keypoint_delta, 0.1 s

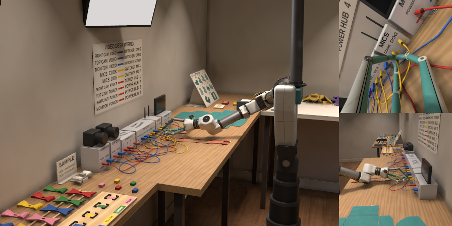R -32 678 2521, -91 24 34, 22 97 -8, 0, tips 0 -6 199, 4 4 196, -4 5 194. Base. Camera 717, 0 22 98, 100 0 0

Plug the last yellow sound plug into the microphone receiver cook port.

R493502503494475502505525498t500525489i478486488m520486489 B500500500
